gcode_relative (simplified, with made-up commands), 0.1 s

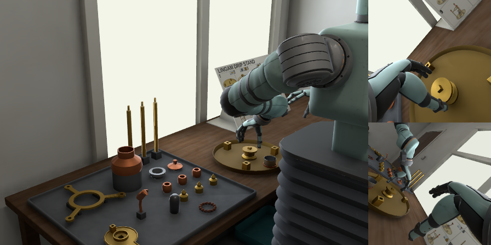R 378 -372 150, 35 52 -78, 44 64 63, 81, tips 13 -10 103, 20 89 104, 5 90 105. L 422 -129 68, 0 0 -100, -100 -1 0, 69, tips 13 2 105, 20 -80 105, 5 -80 105. Base. Camera -409 1063 698, 66 -66 -36, -71 -70 0

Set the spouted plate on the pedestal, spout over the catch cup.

T2 G91 G1 X-1.9 Y12.1 Z16.8 A-0.1 B0.0 C-1.0 S58.5
T2 M100 (thumb) 0.0 -6.0 0.0
T2 M100 (index) 0.0 3.0 0.0
T2 M100 (middle) 0.0 3.0 0.0
